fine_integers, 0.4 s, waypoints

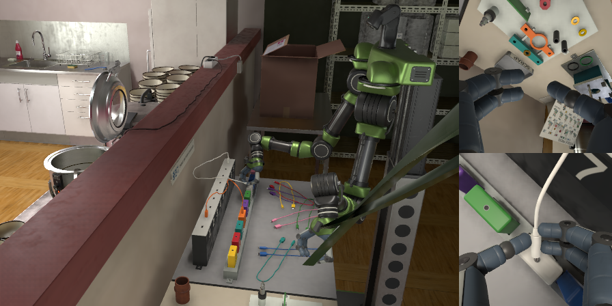R 590 -169 106, 37 38 -85, 76 -65 4, 7, tips 0 -13 130, 12 11 131, -12 12 131. L 293 656 293, 36 20 -91, -65 75 -9, 25, tips 0 22 129, 12 -20 131, -12 -20 131. Base. Camera 360 1747 1097, 15 -91 -39, -99 -17 1
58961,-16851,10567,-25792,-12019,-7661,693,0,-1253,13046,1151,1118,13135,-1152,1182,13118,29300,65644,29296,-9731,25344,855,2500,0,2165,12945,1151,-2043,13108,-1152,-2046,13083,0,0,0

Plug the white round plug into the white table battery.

58959,-16873,10579,-25793,-12018,-7658,0,0,265,11909,1151,-34,12431,-1151,-5,12423,29309,65635,29299,-9735,25350,847,2465,0,2148,13021,1151,-2053,13101,-1151,-2056,13076,1,0,0
